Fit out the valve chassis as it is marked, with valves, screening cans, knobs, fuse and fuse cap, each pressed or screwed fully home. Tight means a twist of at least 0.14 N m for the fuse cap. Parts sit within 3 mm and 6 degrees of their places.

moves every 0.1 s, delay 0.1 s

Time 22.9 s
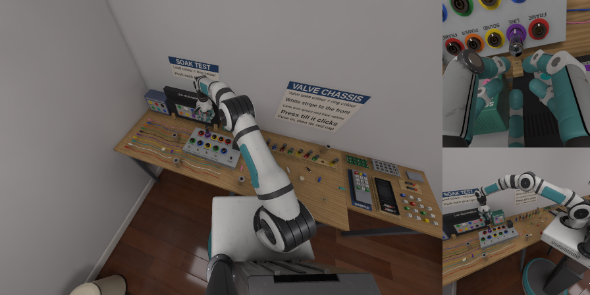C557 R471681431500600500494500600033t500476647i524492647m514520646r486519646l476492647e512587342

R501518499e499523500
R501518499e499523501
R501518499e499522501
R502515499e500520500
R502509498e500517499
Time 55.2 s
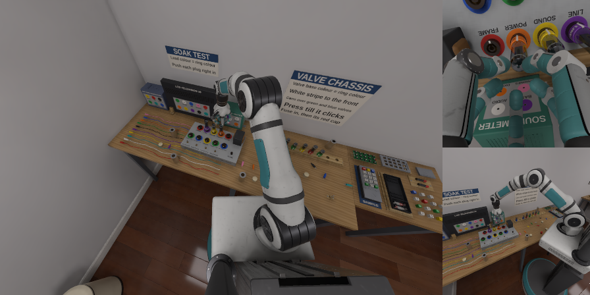C557 R499678421500600500493500600035t500475647i524492646m515521647r485521646l476492647e525567336

R546476490500504500500
R552492489500505500500
R554504488499505500500
R554509488499504500500
R554511488500504500500
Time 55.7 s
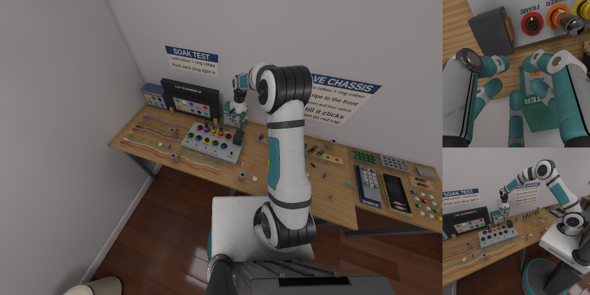C557 R524671416500600500501500600036t500474646i524492646m515521646r485521646l476492647e536556329

R555512488500505500500
R555512488500505500500
R554512488500504499500
R554512488500504499500
R554511488500505500500
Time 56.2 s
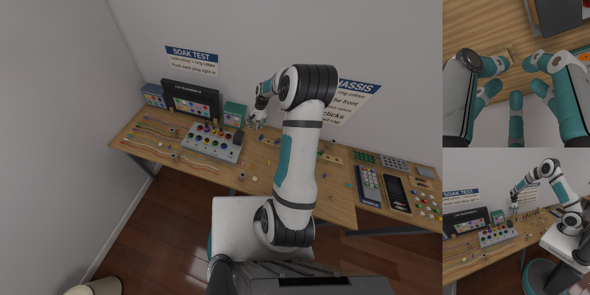C557 R553678411500600500509500600036t500474646i524492646m515521646r485521646l476492647e548554329

R554512488500505500500
R554512488500504499500
R554512488500504499500
R553511488500505500500
R551510488500505500500
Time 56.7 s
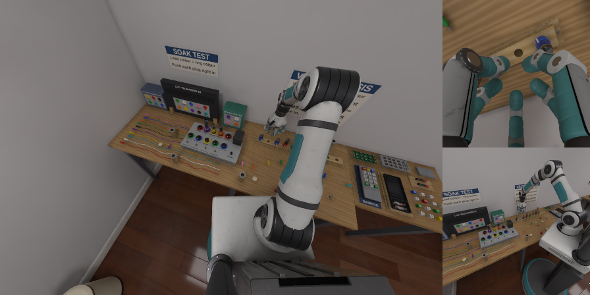C557 R582685405500600500518500598036t500474646i524492646m515521646r485521646l476492647e561557329

R546510489500504499500
R539508491500503499500
R532507493500502500500
R525505494501502500500
R519504495
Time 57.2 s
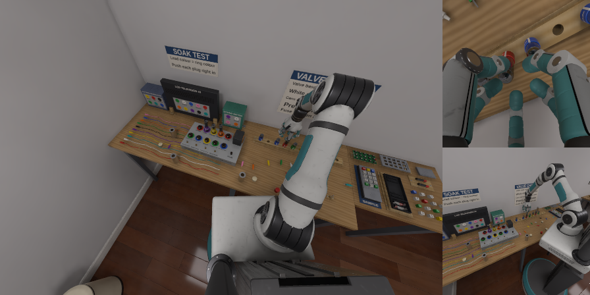C557 R604690401499600500524500597036t500474646i524492646m515521646r485521646l476492647e572561329

R511501496500501499500
R505500498
hold
hold
hold
hold
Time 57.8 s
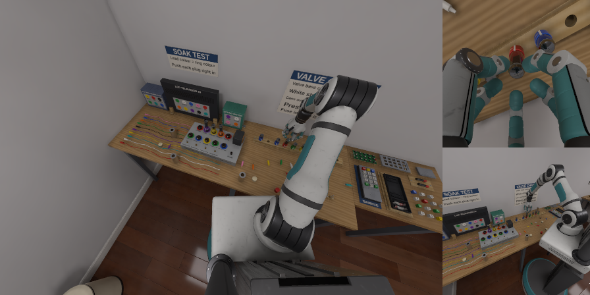C557 R608691400500600500525500597036t500474646i524492646m515521646r485521646l476492647e575562329

R499499499
R498499499
hold
hold
hold
R505503504500502500500
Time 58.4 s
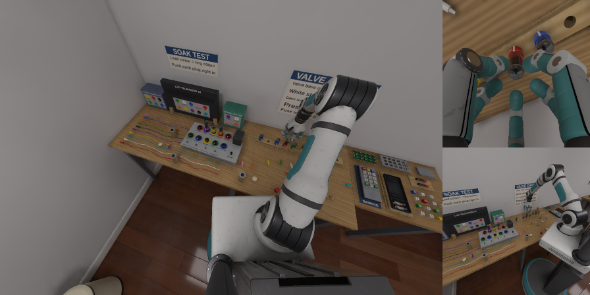C557 R608691400500600500525500597036t500474646i524492646m515521646r485521646l476492647e575562329

R510509507500504500500
R509522506
R505532503500502500500
R502530500
R501521500
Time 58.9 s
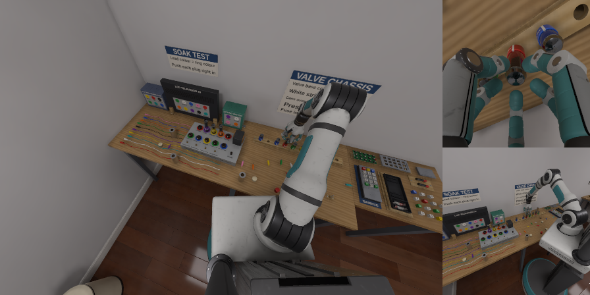C557 R611701403500600499529501596036t500474646i524492646m515521646r485521646l476492647e577570334

R500510499
hold
hold
Rt500502500i499500500m499499500r501499500l502501500
Rt500505500i496501500m497496500r502497500l505502500
hold
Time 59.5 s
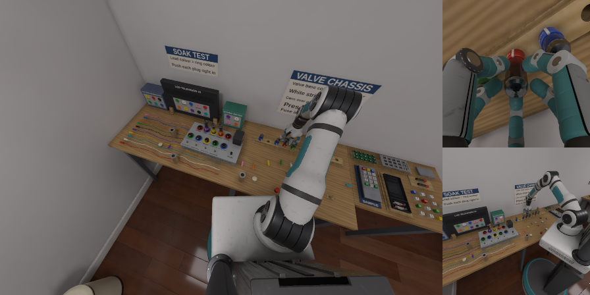C557 R611706403500600500529500596036t500474646i524492646m515521646r485521646l476492647e579573336

Rt500505500i496502500m497496500r502497500l505502500
Rt500505500i495502500m497496500r503497500l506502500
Rt500505500m497496500r503497500
Rt500500499i499500500m500500499r503496500l501500499
Rt500503499i496501498m497496498r502497499l506502497
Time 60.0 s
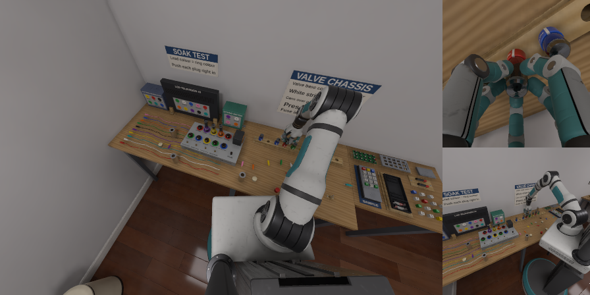C557 R611705403500600500529500596025t500481647i519494647m512517648r488517647l481494648e579573336

Rt500509495i488504493m492489493r506491494l514504492
Rt500515493i480506489m488483489r510486490l521507488
Rt500516491i478507487m486481487r512483488l523507486
hold
hold
Ri480507488m487481487
Rt500514492
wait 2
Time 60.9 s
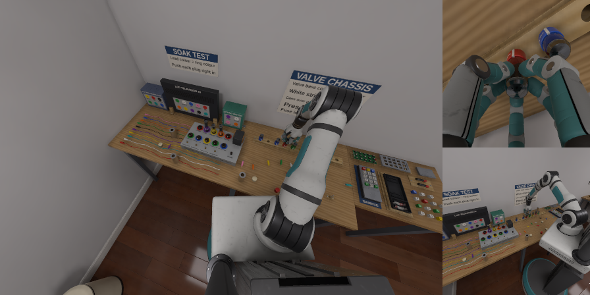C557 R611706403500600500529500596022t500483646i518494646m511516647r489516646l483494647e579573336

R499487499
R499474499
R495461500
R489455500500499500500
R479454502500498500500
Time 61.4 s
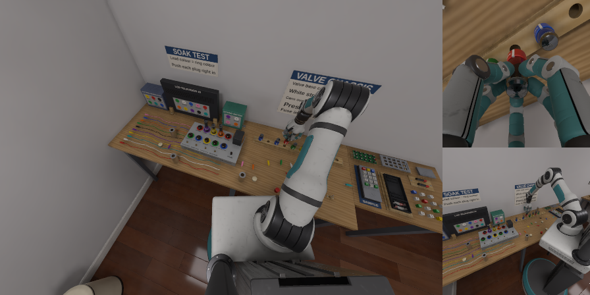C557 R610694403500600500529500596022t500483646i518494646m511516647r489516646l483494647e577568332

R468460503500498500500
R459469504500498500500
R453478504500497500500
R450486504500496501500
R449491505500496501500
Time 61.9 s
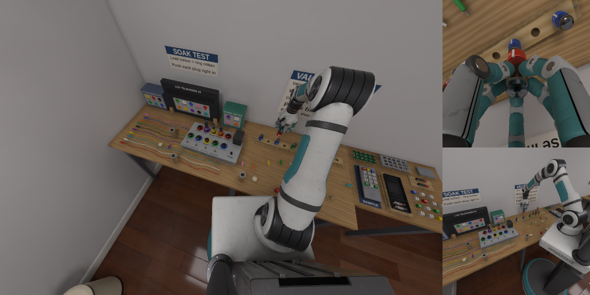C557 R590677405501600500524499597022t500483646i518494646m511516647r489516646l483494647e566555326

R448493506500497500500m488481487r511483488l521508487
R448493505500497500500
R448492505500497501500
R449492505500497501500
R449492505500496500500
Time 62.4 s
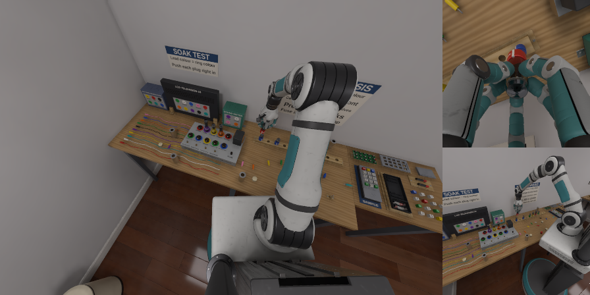C557 R562673408500600500519500598022t500483646i518494646m511516647r489516646l483495647e553551325

R449492505500496500500
R449492505500497501500
R449493505500497501500
R450493505500497501500
R452493505500497501500
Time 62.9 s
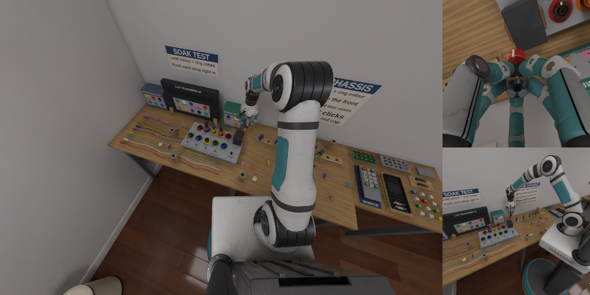C557 R534670411501600500512500599022t500483646i518494646m511516647r489516646l483495647e542551325

R456493504500497500500
R461493503500497500500
R468494503500497501500
R475495502
R482497501
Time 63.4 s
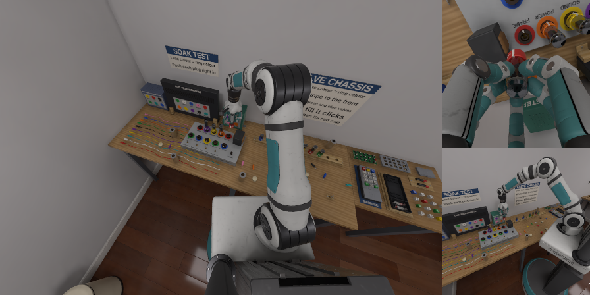C557 R513667413501600500507500600022t500483646i518494646m511516647r489516646l483495647e533553326

R487497501501499500500
R493498500i480508488r510482488
hold
R501498499500500501500
R502499499
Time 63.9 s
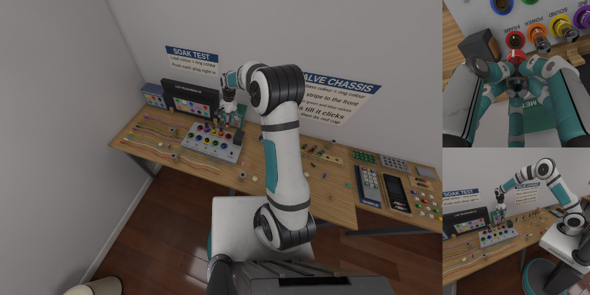C557 R507666413501600500506500600022t500483646i518494646m511516647r489516646l483495647e530554326

hold
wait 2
R502498499
hold
R502499499
hold
